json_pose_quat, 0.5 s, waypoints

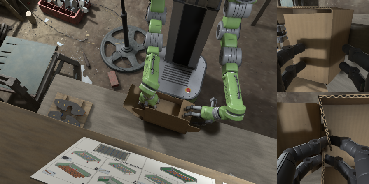R 587 -89 46, 1 1 -100, 2 100 1, 0, tips 19 4 140, 18 17 146, -18 7 143, -18 -7 143. L 594 142 86, 8 -67 -74, 3 74 -67, 62, tips 19 40 146, 18 -38 146, -18 -40 147, -18 39 147. Base. Camera 1056 27 1400, -36 -13 -92, -31 95 -2
{"right": {"position": [0.587, -0.089, 0.046], "rotation": [0.004, 0.010, 1.000, 0.003], "gripper": 0.000, "thumb": [0.019, 0.004, 0.140], "index": [0.018, 0.017, 0.146], "middle": [-0.018, 0.007, 0.143], "ring": [-0.018, -0.007, 0.143]}, "left": {"position": [0.594, 0.142, 0.086], "rotation": [0.041, 0.002, 0.933, -0.358], "gripper": 0.062, "thumb": [0.019, 0.040, 0.146], "index": [0.018, -0.038, 0.146], "middle": [-0.018, -0.040, 0.147], "ring": [-0.018, 0.039, 0.147]}, "base": [0.000, 0.000, 0.000]}

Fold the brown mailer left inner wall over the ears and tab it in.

{"right": {"position": [0.587, -0.090, 0.043], "rotation": [0.002, 0.012, 1.000, 0.001], "thumb": [0.020, 0.025, 0.123], "index": [0.018, -0.006, 0.137], "middle": [-0.018, -0.005, 0.137], "ring": [-0.018, 0.006, 0.137]}, "left": {"position": [0.595, 0.131, 0.082], "rotation": [0.042, 0.004, 0.944, -0.326], "gripper": 0.068, "thumb": [0.019, 0.038, 0.146], "index": [0.018, -0.043, 0.147], "middle": [-0.018, -0.038, 0.147], "ring": [-0.018, 0.038, 0.147]}}
